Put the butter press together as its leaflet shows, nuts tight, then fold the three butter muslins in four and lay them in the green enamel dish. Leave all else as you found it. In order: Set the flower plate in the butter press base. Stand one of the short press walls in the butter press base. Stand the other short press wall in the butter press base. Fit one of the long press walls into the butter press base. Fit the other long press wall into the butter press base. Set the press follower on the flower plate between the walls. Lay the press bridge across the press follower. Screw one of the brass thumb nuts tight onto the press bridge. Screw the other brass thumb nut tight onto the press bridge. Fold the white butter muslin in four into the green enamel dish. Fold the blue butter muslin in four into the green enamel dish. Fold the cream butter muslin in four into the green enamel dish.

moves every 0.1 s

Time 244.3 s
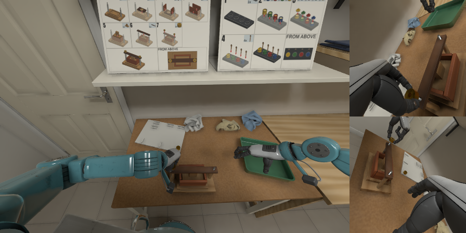C543 R581622308500600500418500558096t515488623i521606624m504606625e631557233 L497629307500600500444500417011t515472624i516436625m506455562e411592286 E511543

hold
hold
L501501500
L501502500t503482494i502517494
L501503499
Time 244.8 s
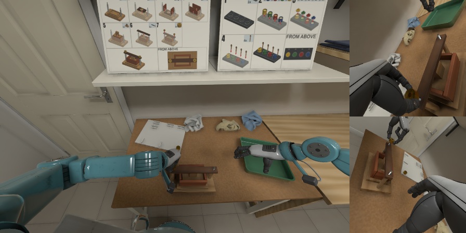C543 R581622308500600500418500558096t515488623i521606624m504606625e631557233 L497629307500600500444500417011t515471624i516436625m506455562e411593286 E511543

L500503499
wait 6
L500500500
L500501500
hold
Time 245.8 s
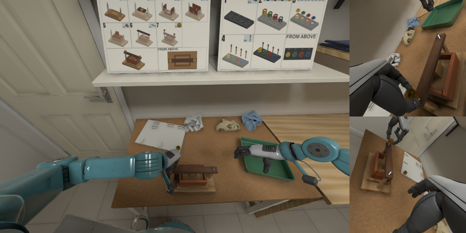C543 R581622308500600500418500558096t515488623i521606624m504606625e631557233 L497630307500600500444500417011t516471624i516436625m506455562e411593285 E511543

L500501500
L500501500
hold
L500501500
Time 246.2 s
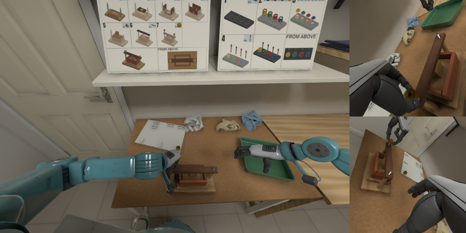C543 R581622308500600500418500558096t515488623i521606624m504606625e631557233 L497631307500600500444500417011t516471624i516436625m506455562e411593285 E511543

L500501500
L500501500
L500501500
L500501500
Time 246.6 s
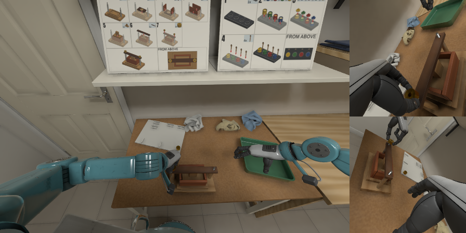C543 R581622308500600500418500558096t515488623i521606624m504606625e631557233 L497631307500600500444500417011t516471624i516436625m506455562e410593285 E511543

L500501500
L500501500
L500501500
L500501500
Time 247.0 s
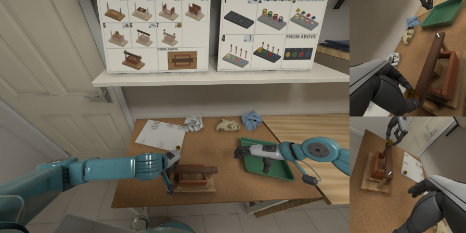C543 R581622308500600500418500558096t515488623i521606624m504606625e631557233 L498632307500600500444500417011t516471624i516436625m506455562e410593285 E511543

hold
hold
L500500500t501483495
hold
hold
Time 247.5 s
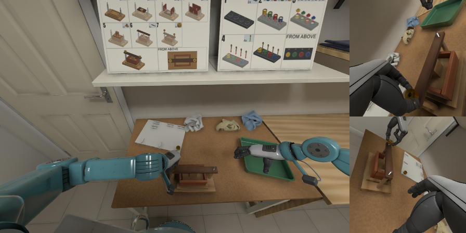C543 R581622308500600500418500558096t515488623i521606624m504606625e631557233 L497632307500600500444500417011t516471624i516436625m506455562e410593285 E511543

hold
L500500500
L500501500
hold
L500501500
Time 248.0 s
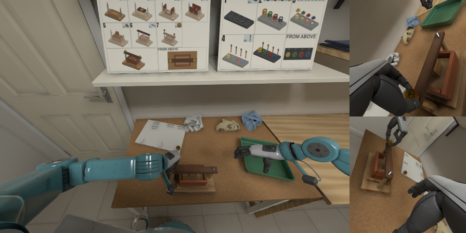C543 R581622308500600500418500558096t515488623i521606624m504606625e631557233 L497632307500600500444500417011t516471624i516436625m506455562e410593285 E511543

L500501500
L500501500
L500501500
L500502500
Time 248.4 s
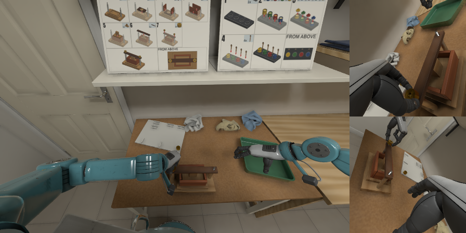C543 R581622308500600500418500558096t515488623i521606624m504606625e631557233 L497633307500600500444500417011t516471624i516436625m506455562e410593284 E511543

hold
L500501500
L501501500
hold
L500500500
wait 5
Lt501488497i502512497
Lt501496499i501504499m500500501
Lt500504500i500496500m500500502
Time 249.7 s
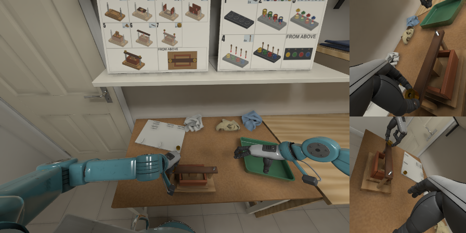C543 R581622308500600500418500558096t515488623i521606624m504606625e631557233 L497633307500600500444500417012t516472624i516435625m506455563e410594284 E511543

Lt500504500m500500503
Lt501503500i499497500m500500503
hold
Lt502501500i499499500m500500502
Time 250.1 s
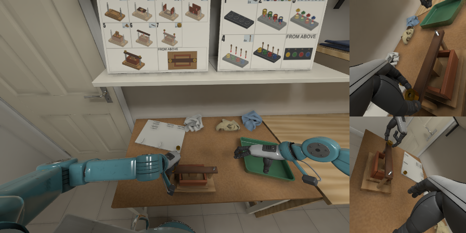C543 R581622308500600500418500558096t515488623i521606624m504606625e631557233 L498633307500600500444500417018t517476624i515431625m506455567e410594284 E511543

Lt501499500i499501500
Lt500494499i500506499m500500502
Lt500488498i501512498
Lt500485497i502515497
Lt497488498
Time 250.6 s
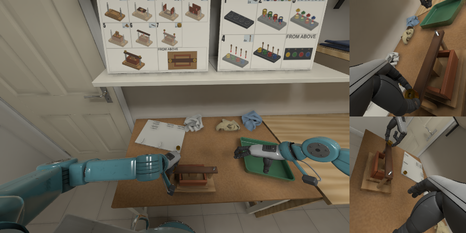C543 R581622308500600500418500558096t515488623i521606624m504606625e631557233 L498633307500600500444500417011t517472624i515436625m506455568e410594284 E511543

Lt497488497i503513496m500500501
L500500500t496487497i504513496
Lt496486497i505513496
Lt496485497i505514496
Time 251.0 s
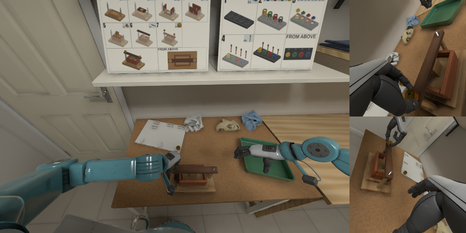C543 R581622308500600500418500558096t515488623i521606624m504606625e631557233 L498633307500600500444500417011t512472624i520437625m506455569e410594284 E511543

Lt496484497i504514496
Lt497483497i502514496
Lt499483497i500514496
Li499513496
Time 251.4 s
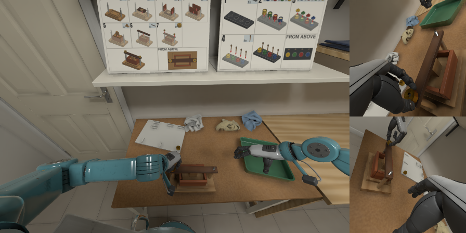C543 R581622308500600500418500558096t515488623i521606624m504606625e631557233 L498633307500600500444500417005t504469625i527442625m506455569e410594284 E511543

Lt496496499i504501500
Lt495499499i505497500
Lt496500500
Lt501503500i499493500
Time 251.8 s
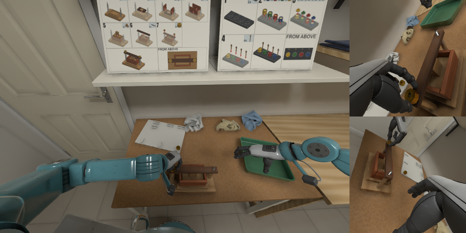C543 R581622308500600500418500558096t515488623i521606624m504606625e631557233 L498633307500600500444500417006t498469624i531440625m506455569e410594284 E511543

Lt509506500i491492500
Lt516507500i486492500
Lt516505500i487495500
Lt510498499i492502500
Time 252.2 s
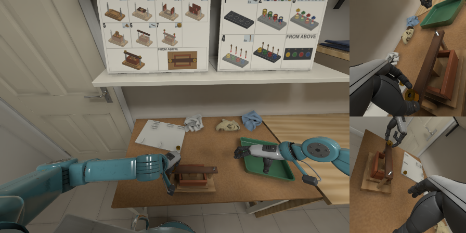C543 R581622308500600500418500558096t515488623i521606624m504606625e631557233 L498633307500600500444500417017t515476624i517431625m506455569e410594284 E511543

Lt504491498i497510499
Lt501486497i501515497
Lt498487498i502514497
hold
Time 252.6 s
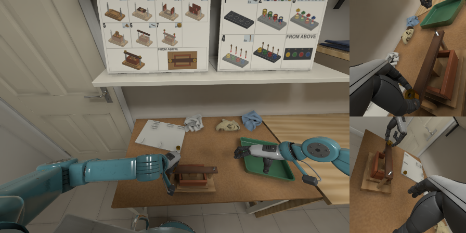C543 R581622308500600500418500558096t515488623i521606624m504606625e631557233 L498633307500600500444500417012t516472624i515436625m507455569e410594284 E511543

Lt497487497i503513496
Lt496486497i504513496
Lt496485497i505514496
Lt497484497i505514496
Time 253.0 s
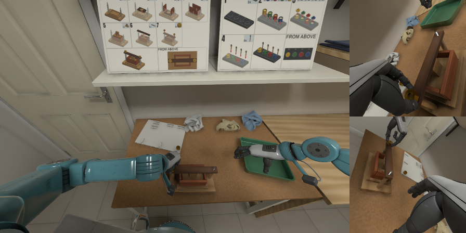C543 R581622308500600500418500558096t515488623i521606624m504606625e631557233 L498633307500600500444500417011t510472625i520437625m507455569e410594284 E511543

Lt498483497i504515496
Lt499482497
Li500513496
Lt497495499i504501500
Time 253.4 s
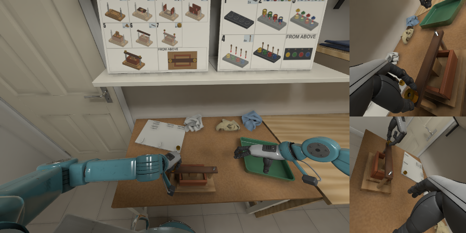C543 R581622308500600500418500558096t515488623i521606624m504606625e631557233 L498633307500600500444500417004t503468624i527443625m507455569e411594284 E511543

Lt496498499i505498500
Lt496500500i505497501
Lt499502500i501495500
Lt506505500i494493500
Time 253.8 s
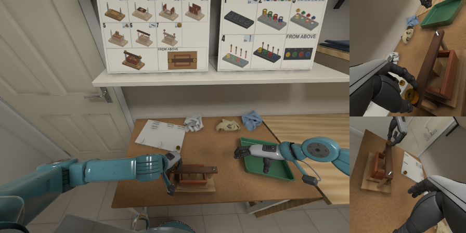C543 R581622308500600500418500558096t515488623i521606624m504606625e631557233 L498633307500600500444500417008t499470624i531439625m507455569e410594284 E511543

Lt514507500i487492500
Lt517506500i485494500
Lt512501500i490499500
Lt506493499i496506499
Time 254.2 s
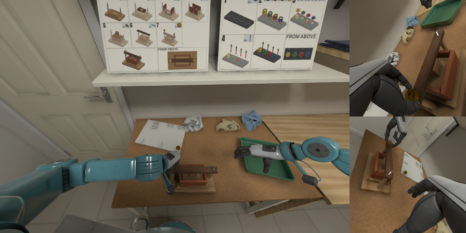C543 R581622308500600500418500558096t515488623i521606624m504606625e631557233 L498633307500600500444500417016t516475624i516432625m507455569e410594284 E511543

Lt501487497i500513497
Lt501486497i502514497
Lt498488497i502513497
Lt497488497
Lt496487497i503513496
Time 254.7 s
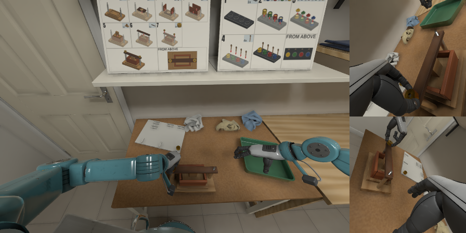C543 R581622308500600500418500558096t515488623i521606624m504606625e631557233 L498633307500600500444500417011t516472624i516436625m507455569e410594284 E511543

Lt495486497i504513496
Lt495485497i505514496
Lt496484497i504514496
Lt498483497i503514496
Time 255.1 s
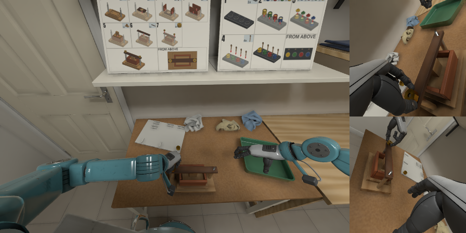C543 R581622308500600500418500558096t515488623i521606624m504606625e631557233 L498633307500600500444500417009t509471625i523439625m507455569e410594284 E511543

Lt499483497i501514496
Lt501483497
Lt495497499i504499500
Lt494499500i505496501
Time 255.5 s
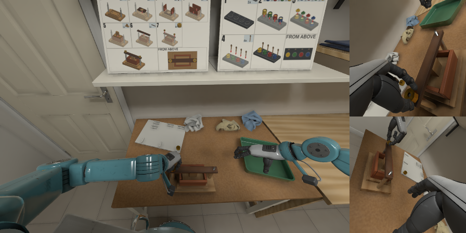C543 R581622308500600500418500558096t515488623i521606624m504606625e631557233 L498633307500600500444500417004t502469625i528443624m507455569e410594284 E511543

Lt496501500i503495501
Lt503504499i498493500
Lt511507500i490492500
Lt516507500i485493500
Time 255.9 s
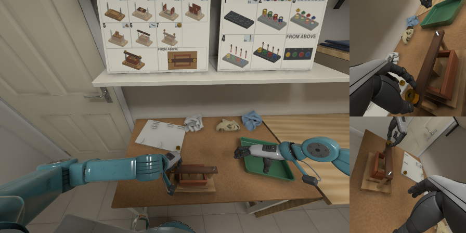C543 R581622308500600500418500558096t515488623i521606624m504606625e631557233 L498633307500600500444500417012t503472624i527435625m507455569e410594284 E511543

Lt514503500i487497500
Lt509496499i493504499
Lt504489498i499511498
Lt501486497i501514497
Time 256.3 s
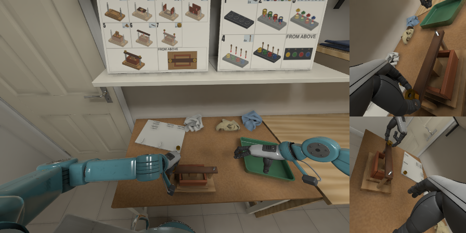C543 R581622308500600500418500558096t515488623i521606624m504606625e631557233 L498633307500600500444500417013t516473624i515435625m507455569e410594284 E511543

Lt498487497i502513497
Lt497487497
Lt497487497i504513497
Lt497486497
